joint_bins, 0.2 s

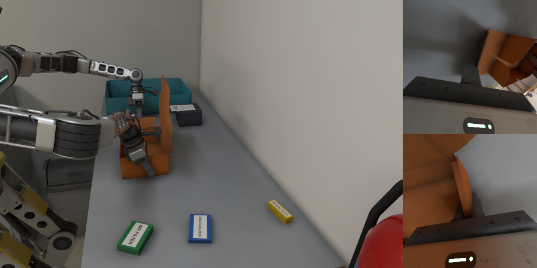R joints 81 19 -104 94 58 -70 85, 492 -36 20, 37 1 -93, -2 -100 -2, 13. L joints 69 61 -80 72 113 -74 3, 480 335 45, 0 -49 -87, -1 -87 49, 0. Torso joints 389. Base. Camera 439 -877 562, 24 87 -43, 97 -25 3

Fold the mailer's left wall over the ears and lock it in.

128 128 128 128 128 128 128 29 118 131 137 136 146 141 125 1 128 128 128 128
